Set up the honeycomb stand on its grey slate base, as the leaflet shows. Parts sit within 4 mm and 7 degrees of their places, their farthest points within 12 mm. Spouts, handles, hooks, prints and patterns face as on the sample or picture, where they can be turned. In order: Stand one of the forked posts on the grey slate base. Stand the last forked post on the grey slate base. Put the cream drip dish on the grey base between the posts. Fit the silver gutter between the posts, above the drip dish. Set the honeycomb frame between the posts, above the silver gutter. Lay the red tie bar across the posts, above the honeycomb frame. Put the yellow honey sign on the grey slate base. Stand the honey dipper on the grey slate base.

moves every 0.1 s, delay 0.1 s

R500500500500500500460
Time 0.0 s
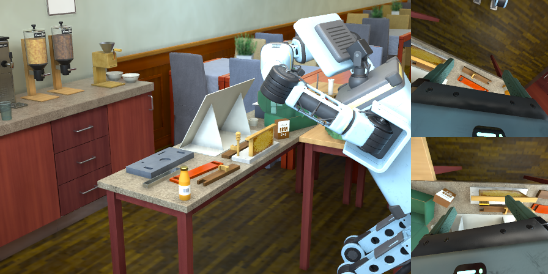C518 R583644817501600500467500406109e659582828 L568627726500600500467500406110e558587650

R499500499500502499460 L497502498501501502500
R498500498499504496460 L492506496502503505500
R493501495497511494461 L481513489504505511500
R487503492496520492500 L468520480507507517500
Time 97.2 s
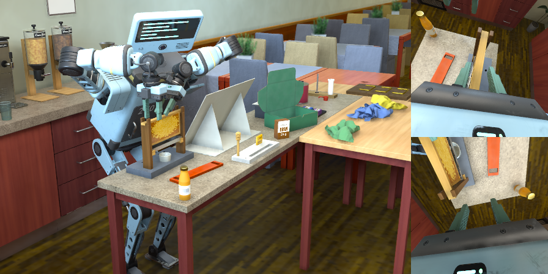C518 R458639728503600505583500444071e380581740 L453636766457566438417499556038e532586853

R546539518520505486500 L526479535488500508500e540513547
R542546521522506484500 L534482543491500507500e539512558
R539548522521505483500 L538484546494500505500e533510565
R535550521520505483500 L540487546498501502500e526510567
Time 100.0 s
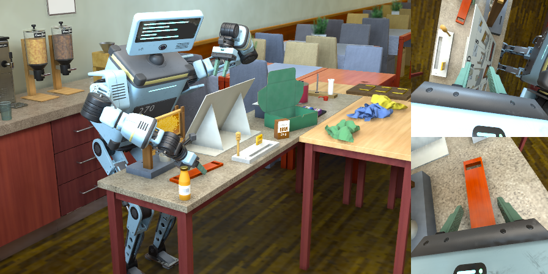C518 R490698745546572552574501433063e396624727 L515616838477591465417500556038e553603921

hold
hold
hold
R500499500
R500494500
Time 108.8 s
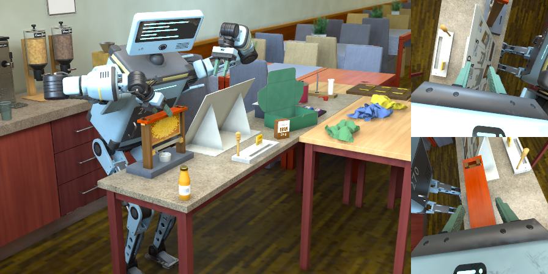C518 R456642767539572558583500444070e357605735 L515616839477591465417500556038e553603921

R500491500
R500486499499499501512
R500485496496497503500
R501486488492494505500
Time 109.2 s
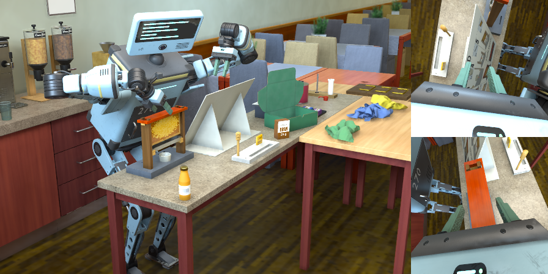C518 R456637766536574556584500446082e359602735 L515616839477591465417500556038e553603921

R503486474485490508500
R505489461480488510500
R507495453478486510500
R507503449477484510500e536481501
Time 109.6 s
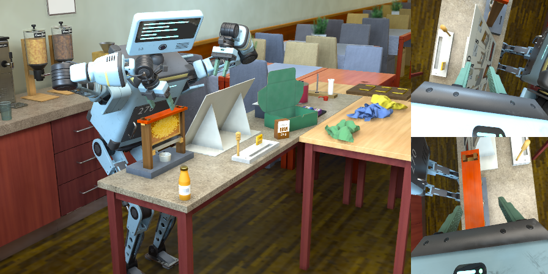C518 R457633754520588542591499459082e371591736 L515616839477591465417500556038e553603921

R508513449476483508500e533489500
R508521453476483506500e526495499
R507529459478483504500
R506529469482486502500
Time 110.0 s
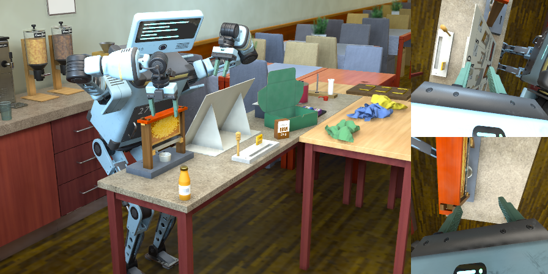C518 R460639733502599512599500483082e383588735 L515616839477591465417500556038e553602921

R504522482487491501500
R502512492491495500500
hold
R500501499499500500500
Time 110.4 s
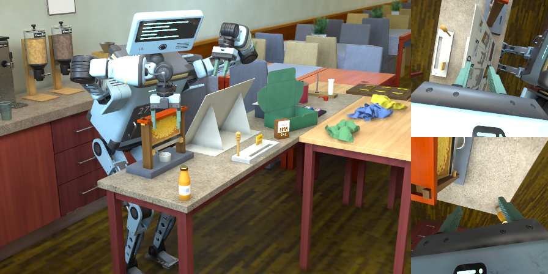C518 R462647726500600495600499496082e384589735 L515616839477591465417500556038e553603921

hold
hold
hold
hold
B500500504
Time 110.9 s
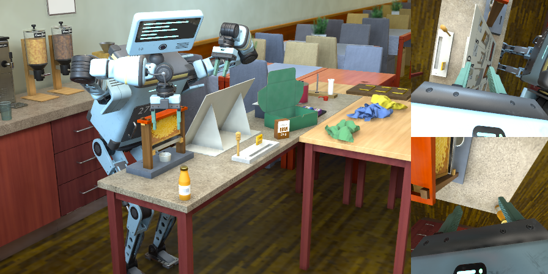C518 R462647726500600495600500495082e384589735 L515616839477591465417500556038e553603921

B499502513
B498503524
B497505534
B497506543
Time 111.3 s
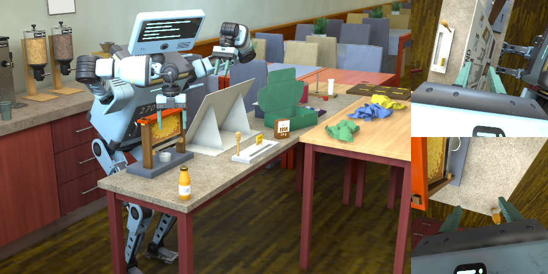C518 R471647731501600495600499502082e393589735 L517616846479591464414500551038e550603932

B496507552
B495507560
B495508567
B495509572
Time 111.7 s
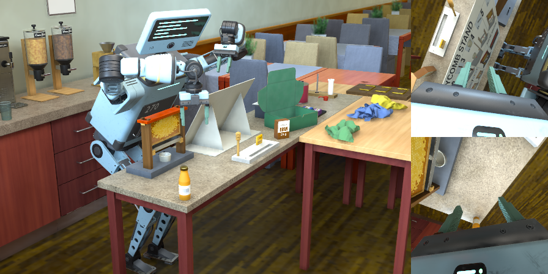C518 R495647746501600496598500519082e418589736 L520616868486591461406500535038e537603957

B494510576
B494510578
B494510579
B494510578
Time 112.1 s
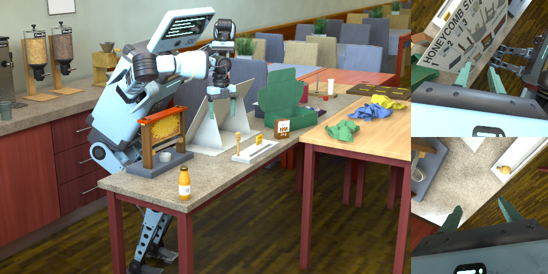C518 R523647773502600496591500542082e450588745 L518616897495591458401500512038e514603988

B494510576
B494509573
B494509568
B495508562
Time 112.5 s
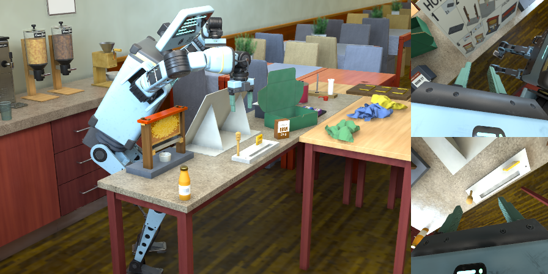C518 R542647803503600496579500561082e478588760 L510616923504591458401500490038e486603999

B496507555
B497506546
B497505536
B498503527
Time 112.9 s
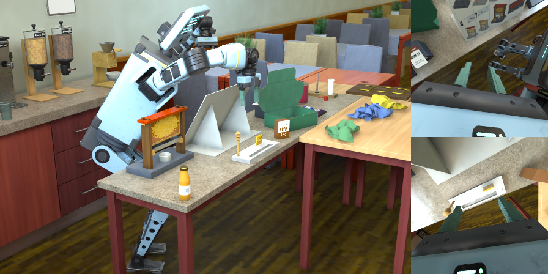C518 R552647826504600497569500572082e493588773 L502616940511591459403500474038e465603999

B499502517
hold
hold
hold
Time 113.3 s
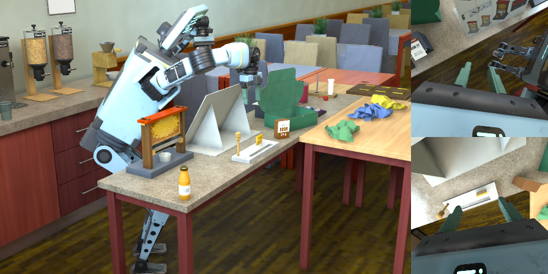C518 R553647829504600497568500574082e496589776 L500616942512591460404500473038e461603999

hold
hold
hold
R501499498502500502500
R502498496505500506500
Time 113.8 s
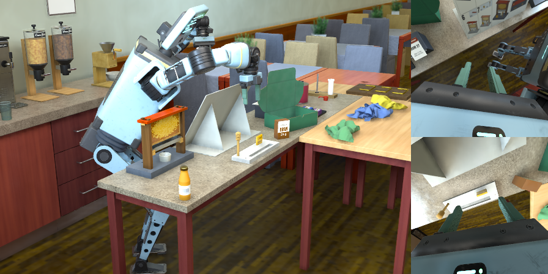C518 R553647829503600497568500574082e496589775 L500616942512591460404500473038e461603999

R505497491509499510500
R508496487511497512500
R510500487509496511500
R511507490505495507500
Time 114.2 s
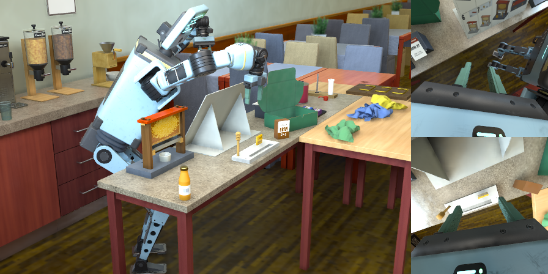C518 R556646824487598512565500576082e498593775 L500616942512591460404500473038e461603999

R509521495499495498500
R506535498493495491500
R503547501488496485500
R502553504486496482500e501509496
